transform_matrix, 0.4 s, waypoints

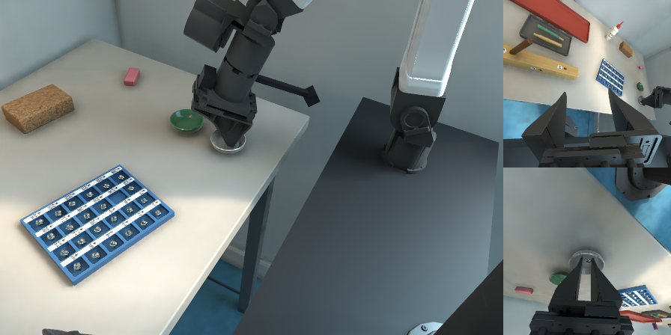R 334 -241 17, 31 15 -94, -50 87 -2, 16. L 254 221 151, 74 -30 -60, 15 -80 58, 75. Camera 95 251 488, 27 -66 -70, -89 -45 8
right matrix: -0.810 -0.501 0.306 0.334 -0.478 0.865 0.152 -0.241 -0.341 -0.024 -0.940 0.017; gripper: 0.016
left matrix: 0.658 0.150 0.738 0.254 0.518 -0.801 -0.300 0.221 0.546 0.580 -0.605 0.151; gripper: 0.075

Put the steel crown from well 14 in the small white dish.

right matrix: -0.802 -0.504 0.321 0.339 -0.481 0.863 0.155 -0.240 -0.355 -0.030 -0.935 0.038
